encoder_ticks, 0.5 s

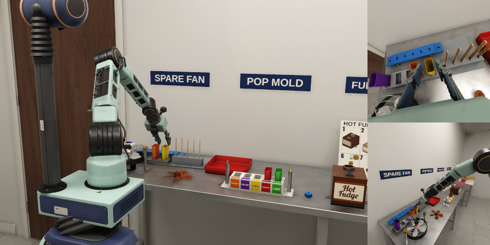R joints -31 42 -29 98 -94 -10 -69, 726 99 129, 67 3 -74, 5 -100 0, 42. Torso joints 336. Base. Camera -984 -654 615, 92 34 -20, 35 -94 0
1693,2531,1716,3164,982,1931,1263,42,336,0,0,2048

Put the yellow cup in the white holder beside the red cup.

1719,2563,1738,3135,1052,1928,1192,42,336,0,0,2048
